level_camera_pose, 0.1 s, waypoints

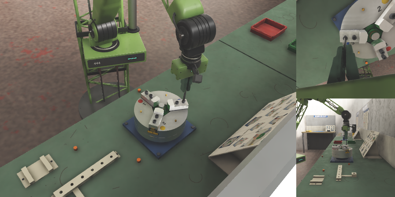R 147 650 670, 0 100 0, -91 0 -43, 5. Base. Camera 838, 2 72 70, 100 -2 0
R537662418500600500409500457005 B500500500

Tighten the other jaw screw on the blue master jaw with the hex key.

R537662418501600500400501491000
